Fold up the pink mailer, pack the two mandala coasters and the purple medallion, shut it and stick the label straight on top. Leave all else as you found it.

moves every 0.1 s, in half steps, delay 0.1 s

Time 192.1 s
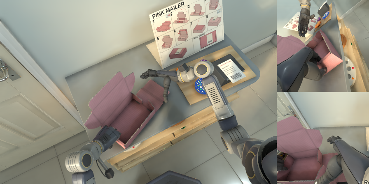C562 R502700358439558446440510579096t516464607i521630606m504631608r488631604l469625584e581702303 L459718309498598521436515425000t516458622i516441624m506455561r490457556l478459551e453706214

R498500502
hold
R498500500
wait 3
L498510500495500503500t505476488i504521491
L498510500493498505500t504480491i503517494
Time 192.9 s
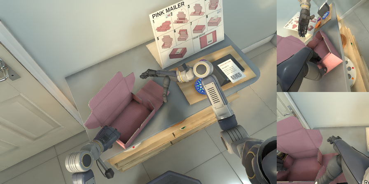C562 R501700359439558446440510579096t516464607i521630606m504630608r488631604l469625584e581702303 L459718309498598521436515425000t516458622i516441624m506455561r490457556l478459551e453706214

L498508500493498505500t503483493i501514495
L500508498493498505500t502486494i500511496
Lt502487495i501509497
L498508500495500503500t502488495i501508497
L498512500495500503500t502489496i501508498
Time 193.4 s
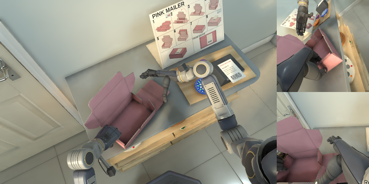C562 R501700359439558446440510579096t516464607i521630606m504630608r488631604l469625584e581702303 L459718309495598517436509424000t517459622i516440624m506455561r490457556l478459551e450705216

L498518498t502490496i501507498
L498522498
L498526498t500493498i502509497
L498528498
Li501508497
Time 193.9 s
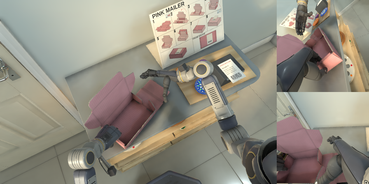C562 R501700358439558446440510579096t516464607i521630606m504630608r488631604l469625584e581702303 L459719310493598516436508423000t517460623i516440624m506454560r490457556l478459551e450705216

L498526498
Lt500492497
hold
hold
hold
